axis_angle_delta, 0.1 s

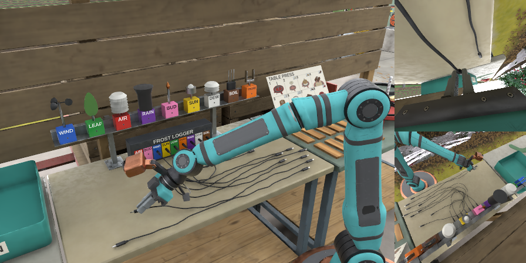R 477 652 76, 24 72 -65, -95 32 0, 10. Camera -346 925 768, 76 -47 -44, -54 -84 -4

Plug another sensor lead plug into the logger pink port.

position: 3.5 -2.7 1.6; rotation: -0.11 0.03 -0.99 11.7; gripper: 0.0
